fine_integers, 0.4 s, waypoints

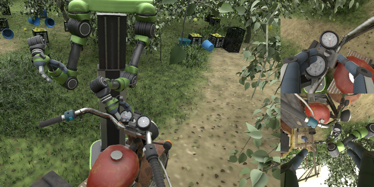R 421 -332 1333, 42 71 -57, -82 56 10, 102, tips 0 -60 145, 12 59 147, -12 59 147. L 573 46 1149, -10 75 -66, 91 -19 -36, 51, tips 0 35 145, 12 -34 147, -12 -34 147. Camera 1512 -86 1818, -85 18 -49, 17 98 6
42133,-33171,133285,-9951,20226,6492,10192,0,-6008,14539,1151,5893,14684,-1152,5894,14684,57318,4633,114886,-19215,-13251,-4846,5141,0,3481,14544,1152,-3370,14657,-1151,-3370,14657

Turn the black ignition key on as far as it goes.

42767,-35318,128285,-6107,21940,7266,10205,0,-5978,14575,1152,5931,14678,-1151,5931,14678,57305,6864,112686,-19229,-13251,-4857,3647,0,2685,14547,1152,-2585,14660,-1152,-2584,14660
